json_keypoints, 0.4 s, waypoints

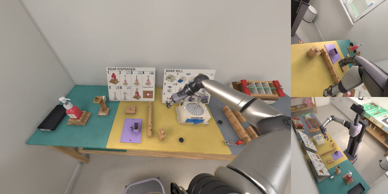R 467 -273 211, 11 0 -99, 1 100 0, 76, tips 13 -5 104, 20 84 105, 6 83 105, -8 34 55. Base. Head -12 46. Camera 130 -19 682, 68 -14 -72, -20 -98 0
{"arm": {"points": [453.7, -273.7, 330.2, 466.7, -321.3, 210.7, 467.4, -225.6, 211.1], "thumb": [12.6, -4.9, 104.3], "index": [19.8, 83.6, 105.2], "middle": [5.7, 83.2, 105.5], "ring": [-8.5, 33.7, 55.0]}, "base": [0.0, 0.0, 0.000], "head": [-0.202, 0.800]}

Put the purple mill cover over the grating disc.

{"arm": {"points": [443.2, -191.9, 291.7, 481.4, -225.1, 172.8, 438.9, -139.0, 173.8], "thumb": [12.7, -5.4, 105.0], "index": [19.8, 84.0, 105.9], "middle": [5.7, 83.4, 105.5], "ring": [-8.5, 33.8, 54.9]}, "base": [0.1, 0.1, 0.000]}
